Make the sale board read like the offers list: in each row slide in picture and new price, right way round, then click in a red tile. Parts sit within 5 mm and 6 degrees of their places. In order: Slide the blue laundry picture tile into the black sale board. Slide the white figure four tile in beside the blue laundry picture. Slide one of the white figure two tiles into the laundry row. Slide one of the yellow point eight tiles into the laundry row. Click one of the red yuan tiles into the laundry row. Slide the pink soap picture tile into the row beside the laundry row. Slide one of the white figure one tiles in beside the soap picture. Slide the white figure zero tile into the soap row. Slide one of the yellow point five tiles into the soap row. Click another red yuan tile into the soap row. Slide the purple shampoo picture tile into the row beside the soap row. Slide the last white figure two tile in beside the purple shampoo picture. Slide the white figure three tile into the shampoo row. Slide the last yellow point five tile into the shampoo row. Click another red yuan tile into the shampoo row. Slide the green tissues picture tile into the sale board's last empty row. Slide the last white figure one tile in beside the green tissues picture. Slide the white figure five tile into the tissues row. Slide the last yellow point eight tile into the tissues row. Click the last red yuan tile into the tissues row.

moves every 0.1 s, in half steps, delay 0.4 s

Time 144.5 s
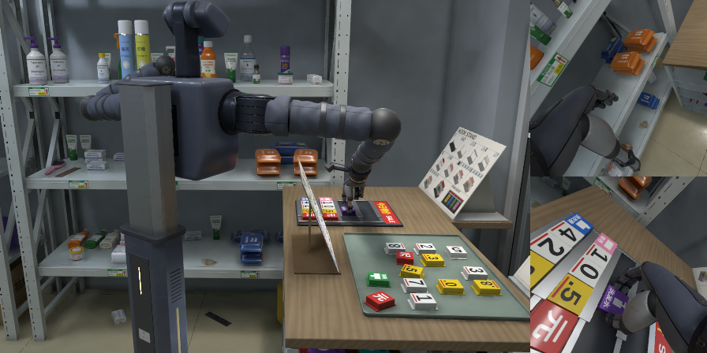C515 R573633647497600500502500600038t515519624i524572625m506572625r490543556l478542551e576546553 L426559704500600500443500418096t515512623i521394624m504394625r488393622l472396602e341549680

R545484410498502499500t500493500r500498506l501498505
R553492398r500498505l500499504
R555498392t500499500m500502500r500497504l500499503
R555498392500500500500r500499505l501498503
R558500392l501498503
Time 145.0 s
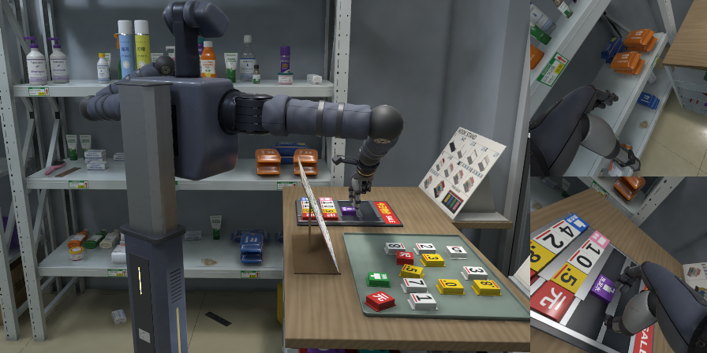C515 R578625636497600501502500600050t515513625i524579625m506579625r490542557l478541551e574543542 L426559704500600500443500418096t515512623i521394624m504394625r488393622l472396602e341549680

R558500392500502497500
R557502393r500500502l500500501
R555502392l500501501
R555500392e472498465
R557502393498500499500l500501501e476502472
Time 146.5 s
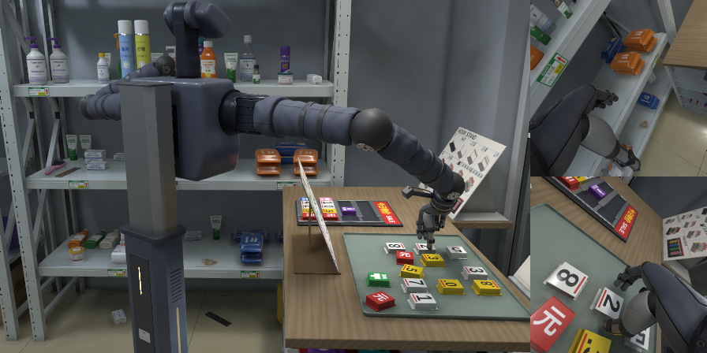C515 R616631567500600500505500600056t515511624i524582625m506582625r491540566l479539559e559541510 L426559704500600500443500418096t515512623i521394624m504394625r488393622l472396602e340548680

R502524501
hold
hold
hold
hold
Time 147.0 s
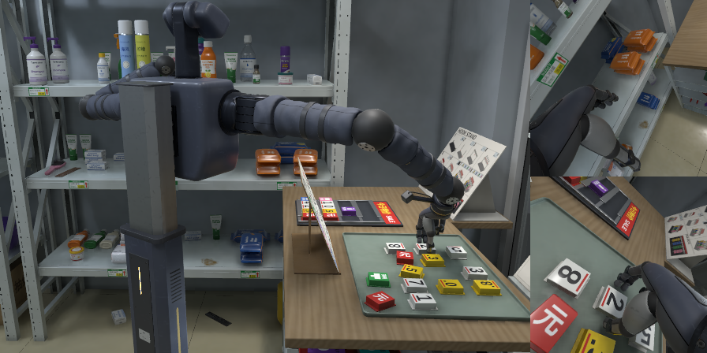C515 R616635567500600500505500600056t515511624i524582625m506582625r491540566l479539559e561542512 L426559704500600500443500418096t515512623i521394624m504394625r488393622l472396602e340548680

Rt500504500i500496500m500496500
R499498502t500512500i500488500m500488500
Rt500512500i500488500m500488500
R498496499t500507500i500494500m500497500
R498486499t501507499i499499500m500499499r500501499
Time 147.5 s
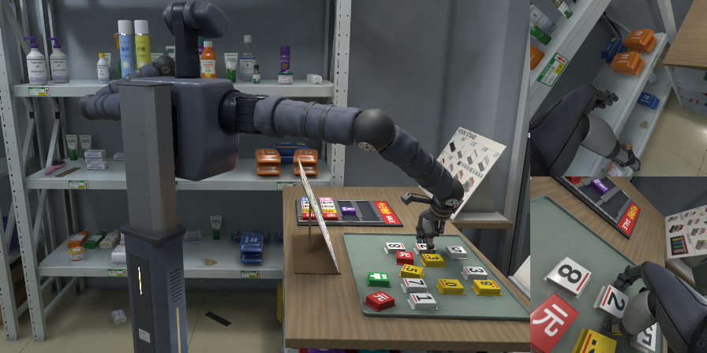C515 R616635567500600500505500600055t515511624i524582625m506582625r491540566l479539559e561542513 L426559704500600500443500418096t515512623i521394624m504394625r488393622l472396602e340548680

R499474502t502519496i499494499m500494497r500500497l501501498
R492460512t503528492i498488497m499487495
R482454527i499487497r500500497l501500497
R466464550500498500500t502528492i499483496m499484496r500500497l500500497
R453480568
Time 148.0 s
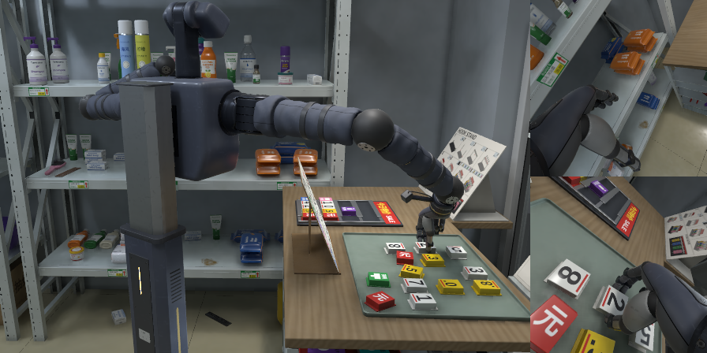C515 R616633567500600500505500600040t515519625i524574626m507575625r491540566l479539559e561541512 L426559704500600500443500418096t515512623i521394624m504394625r488393622l472396602e340548680

R444492584r499500497l500500498
R439496593i498485496r499500497l500501498
R437498596
R434498596502498501500r500501497l500501498
R434498596
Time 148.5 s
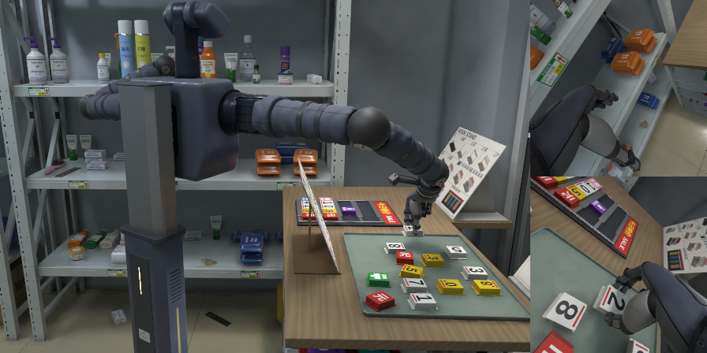C515 R607624579500600500505500600038t515520624i524573625m506573625r491540561l479540555e557540508 L426559704500600500443500418096t515512623i521394624m504394625r488393622l472396602e340548680

R435500595
R435500595m500486495r500501499l500501498
R436500593500498500500e534508555
R443506585e535504561
R451510573t501529492r500502499
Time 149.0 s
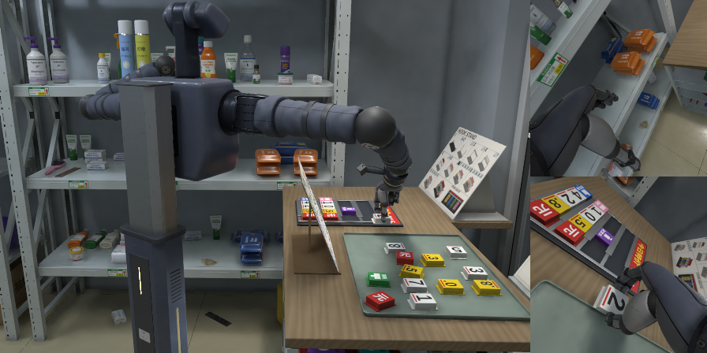C515 R590624604500600500503500600038t515520624i523573625m506573625r490541557l478541552e562541514 L426559704500600500443500418096t515512623i521394624m504394625r488393622l472396602e340548680

R463514553
R476514535
R489508517
hold
hold
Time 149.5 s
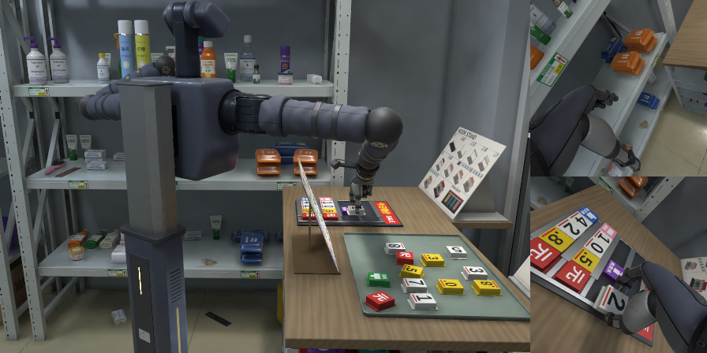C515 R574626627500600500502500600038t515520624i523573625m506573625r490542556l478542551e570543529 L426559704500600500443500418096t515512623i521394624m504394625r488393622l472396602e340548680

R501516498502500510500
R501530498504500517500
R504530498
R506518500
R501512498500502494500
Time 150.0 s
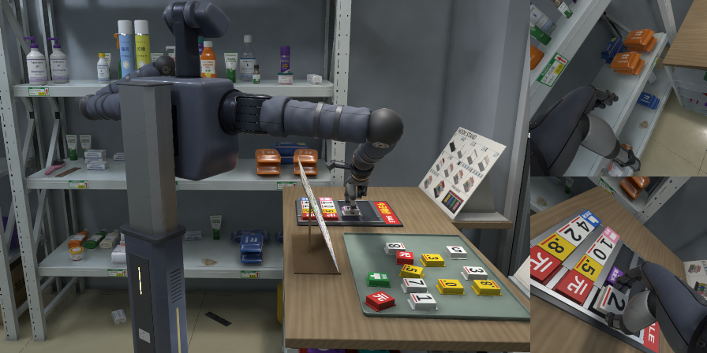C515 R572627630499600500502500600038t514520624i523573625m507573625r490543556l478542551e572544534 L426559704500600500443500418096t515512623i521394624m504394625r488393622l472396602e340548680

R497508500499502489500
R496504505499500492500
R498502509
R501502508
hold
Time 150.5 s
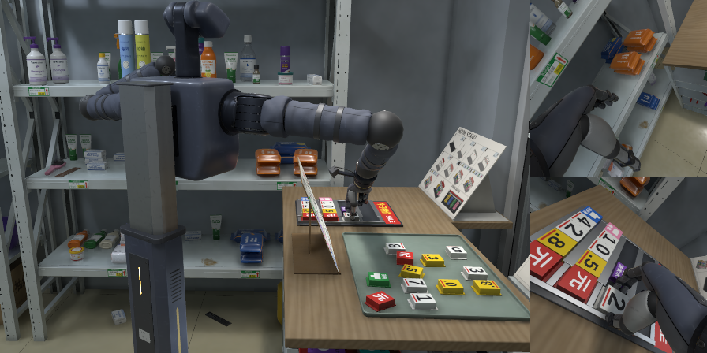C515 R572633630495600501503499600038t514520624i523573625m507573625r490543556l478542551e573546536 L426559704500600500443500418096t515512623i521394624m504394625r488393622l472396602e340548680

hold
hold
R500500518
R502498538t503529492
R503500558e513504553
R502500565e513500561
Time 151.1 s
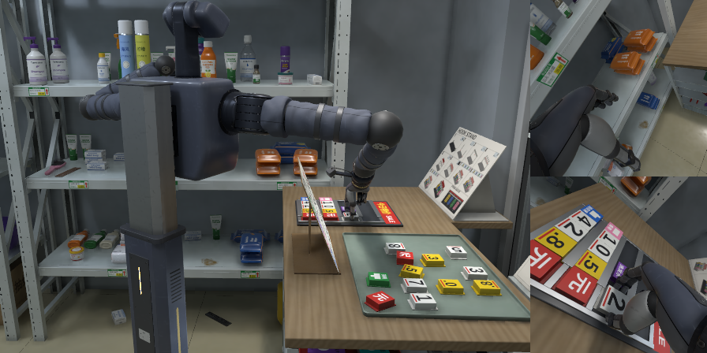C515 R572633631498600501503499600038t514520624i523573625m507573625r490543556l478542551e573546537 L426559704500600500443500418096t515512623i521394624m504394625r488393622l472396602e340548680

R501500554
R501498535
R501500517
hold
hold
